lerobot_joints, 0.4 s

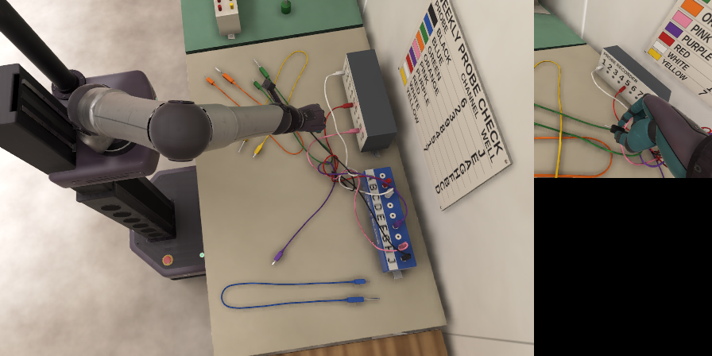R joints 39 57 40 108 38 -7 -74, 557 31 110, -4 15 -99, 96 28 0, 2, tips 14 34 124, 17 58 126, 7 44 66, -10 41 59, -21 40 54. Torso joints 841. Base. Camera 422 -490 1168, 0 33 -94, 99 -14 -5
{"j1.pos": 38.6, "j2.pos": 57.1, "j3.pos": 39.9, "j4.pos": 108.4, "j5.pos": 37.7, "j6.pos": -7.3, "j7.pos": -74.3, "grip.pos": 2, "thumb_x.pos": 14.4, "thumb_y.pos": 34.4, "thumb_z.pos": 124.1, "index_x.pos": 16.5, "index_y.pos": 58.1, "index_z.pos": 125.7, "middle_x.pos": 6.6, "middle_y.pos": 44.0, "middle_z.pos": 66.5, "ring_x.pos": -10.0, "ring_y.pos": 41.4, "ring_z.pos": 59.3, "little_x.pos": -21.3, "little_y.pos": 40.4, "little_z.pos": 53.8, "t1.pos": 840.9, "forward.pos": 0.0, "left.pos": 0.0, "turn_left.pos": 0.0}

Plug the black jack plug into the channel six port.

{"j1.pos": 29.4, "j2.pos": 61.8, "j3.pos": 50.2, "j4.pos": 111.2, "j5.pos": 53.1, "j6.pos": -41.4, "j7.pos": -51.6, "grip.pos": 1, "thumb_x.pos": 16.3, "thumb_y.pos": 46.7, "thumb_z.pos": 120.3, "index_x.pos": 17.4, "index_y.pos": 46.1, "index_z.pos": 121.6, "middle_x.pos": 6.6, "middle_y.pos": 44.1, "middle_z.pos": 66.6, "ring_x.pos": -9.9, "ring_y.pos": 41.3, "ring_z.pos": 59.4, "little_x.pos": -20.8, "little_y.pos": 40.5, "little_z.pos": 53.8, "t1.pos": 840.6, "forward.pos": 0.0, "left.pos": 0.0, "turn_left.pos": 0.0}
